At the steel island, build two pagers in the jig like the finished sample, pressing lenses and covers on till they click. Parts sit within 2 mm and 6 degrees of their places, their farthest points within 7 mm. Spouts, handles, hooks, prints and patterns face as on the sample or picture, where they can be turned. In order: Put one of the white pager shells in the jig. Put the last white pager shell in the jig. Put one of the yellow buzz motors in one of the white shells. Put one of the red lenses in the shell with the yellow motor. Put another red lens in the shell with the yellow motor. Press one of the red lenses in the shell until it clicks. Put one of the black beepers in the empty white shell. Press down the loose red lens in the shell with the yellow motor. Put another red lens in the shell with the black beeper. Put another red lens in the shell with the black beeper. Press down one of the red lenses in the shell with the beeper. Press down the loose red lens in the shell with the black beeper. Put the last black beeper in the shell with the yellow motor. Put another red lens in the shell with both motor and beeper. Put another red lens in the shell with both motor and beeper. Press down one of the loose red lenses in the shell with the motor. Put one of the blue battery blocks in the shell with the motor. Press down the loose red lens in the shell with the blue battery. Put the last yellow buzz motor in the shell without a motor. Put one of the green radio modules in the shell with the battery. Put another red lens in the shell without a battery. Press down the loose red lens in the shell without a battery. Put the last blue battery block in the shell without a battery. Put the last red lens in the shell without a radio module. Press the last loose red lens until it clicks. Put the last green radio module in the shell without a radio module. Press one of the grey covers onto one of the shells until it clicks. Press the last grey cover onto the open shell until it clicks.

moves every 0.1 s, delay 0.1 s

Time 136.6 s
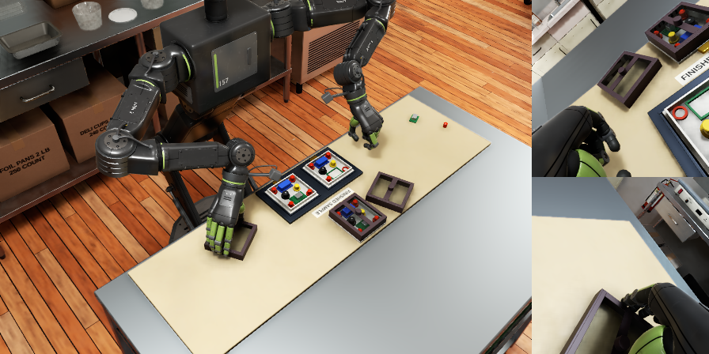C547 R481778460500600500466500406096t515487623i521606624m504606625r487605621l472600605e416714471 L578772542498600502434497575012t517472607i517434608m507456574r490461564l479461559e592703629

L546499522499500499500e493503535
L546499522r500499500
L547500521
L547502521
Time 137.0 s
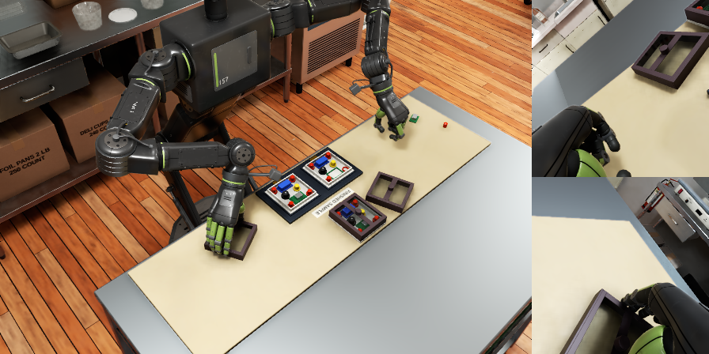C547 R481778460500600500466500406096t515487623i521606624m504606625r487605621l472600605e416714471 L600772551499600501434498575012t517472607i517434608m507456574r490460566l479461559e589705645

L547501521
Rt499508502i501496501r500497501 L546501522499500499500
L546502522
L546502521500500498500
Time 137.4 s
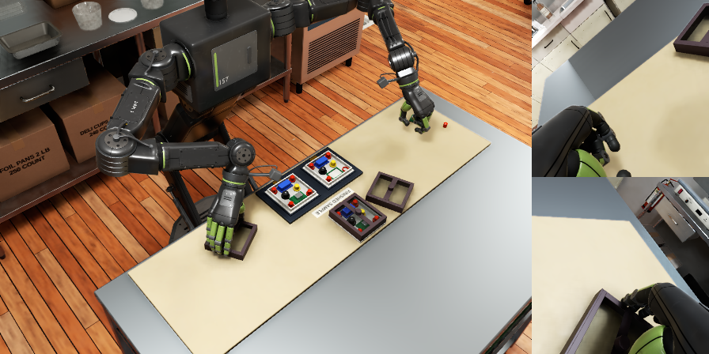C547 R481778460500600500466500406096t515487623i521606624m504606625r487605621l472600605e416714471 L621773561499600501434498575012t517472607i517434608m507456574r490460566l479461559e586707652

L547503520
R499499500 L545505520
L542506519499500499500e503499490
L529508514
